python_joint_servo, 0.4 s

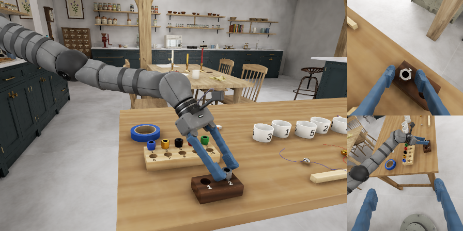R joints 69 49 -34 139 -124 101 19, 418 -88 388, 42 62 -66, 63 -73 -28, 124. L joints 62 9 -33 31 -139 54 -46, 857 160 54, 62 -37 -70, -51 -86 0, 44. Camera 823 -280 348, -20 91 -35, 97 22 2
right.servo_j([1.206, 0.851, -0.600, 2.425, -2.169, 1.759, 0.325])
right.gripper.move(0.124)
left.servo_j([1.079, 0.160, -0.579, 0.545, -2.425, 0.946, -0.804])
left.gripper.move(0.044)

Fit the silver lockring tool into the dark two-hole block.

left.gripper.move(0.008)
